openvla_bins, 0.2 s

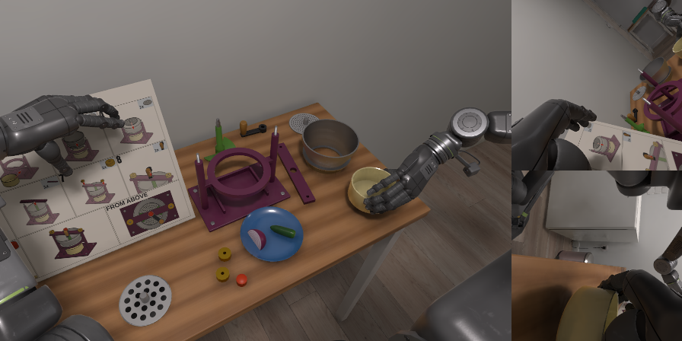R 278 46 786, -69 27 67, -34 70 -63, 96, tips 15 -11 124, 21 101 125, 4 103 125, -13 102 122, -27 93 108. L -275 -42 574, 16 23 96, -69 72 -6, 96, tips 15 12 123, 21 -106 124, 4 -106 125, -13 -107 122, -28 -104 102. Base. Camera 666, 2 -67 -75

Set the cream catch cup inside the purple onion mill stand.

127 127 128 128 128 128 219 128 128 128 128 128 128 128 128 128 128 128 128 128 128 128 128 128 128 128 128 128 255 128 128 128 128 128 128 128 128 128 128 128 128 128 128 128 128 128 128
